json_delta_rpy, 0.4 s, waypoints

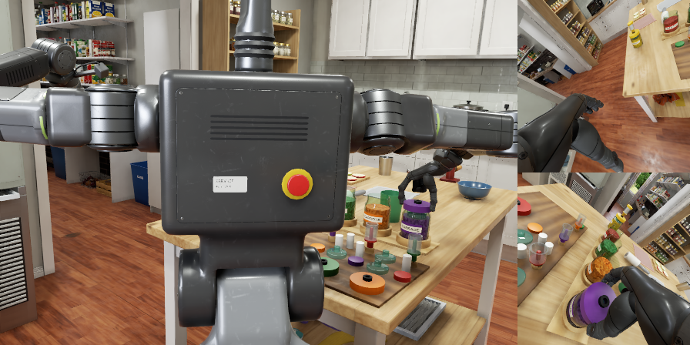R 436 -560 132, 1 0 -100, 83 56 1, 77, tips 16 -1 124, 24 90 125, 6 91 125, -10 40 66, -22 39 59. L 410 362 321, 0 0 -100, -97 25 0, 96, tips 15 12 123, 21 -106 124, 4 -106 125, -13 -107 122, -28 -104 102. Base. Camera -704 87 480, 97 -14 -21, -14 -99 3

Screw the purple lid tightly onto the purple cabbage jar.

{"right": {"position": {"x": -1.8, "y": 0.7, "z": -9.8}, "rotation": {"roll": -0.3, "pitch": 0.5, "yaw": -0.1}, "grip": 0.59, "thumb": {"thumb_x": 3.0, "thumb_y": 55.0, "thumb_z": -10.8}, "index": {"index_x": -2.1, "index_y": -25.4, "index_z": -1.7}, "middle": {"middle_x": -1.0, "middle_y": -23.9, "middle_z": -4.5}, "ring": {"ring_x": 0.0, "ring_y": 0.0, "ring_z": -4.6}, "little": {"little_x": 1.1, "little_y": 1.0, "little_z": -3.3}}, "left": {"position": {"x": -1.8, "y": 1.0, "z": 0.3}, "rotation": {"roll": -0.1, "pitch": -0.1, "yaw": 0.0}}}
